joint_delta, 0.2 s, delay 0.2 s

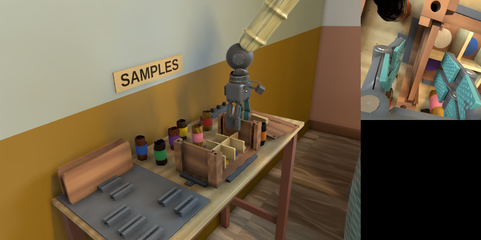R joints 153 17 8 122 -34 -37 26, 615 -246 94, 0 0 -100, -4 100 0, 56. Torso joints 504. Camera 125 539 507, 65 -65 -40, -73 -68 -6

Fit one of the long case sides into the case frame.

R520507528483508452464500
